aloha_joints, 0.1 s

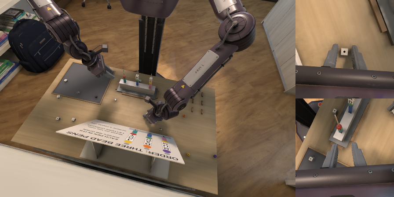R joints 100 48 -124 111 -47 22 -147, 379 -111 225, -25 43 -87, 87 50 0, 29. L joints 81 26 -129 70 -32 32 -151, 482 107 77, -21 -45 -87, -91 42 0, 28. Torso joints 737. Base. Camera 799 142 786, -50 -7 -86, -22 97 5
[1.406, 0.450, -2.257, 1.218, -0.557, 0.565, -2.638, 0.25, 1.742, 0.831, -2.164, 1.935, -0.813, 0.393, -2.562, 0.26, 0.737, 0.000, 0.000, 0.000]

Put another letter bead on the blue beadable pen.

[1.405, 0.449, -2.257, 1.217, -0.558, 0.566, -2.637, 0.00, 1.742, 0.831, -2.164, 1.935, -0.813, 0.393, -2.562, 0.26, 0.737, 0.000, 0.000, 0.000]
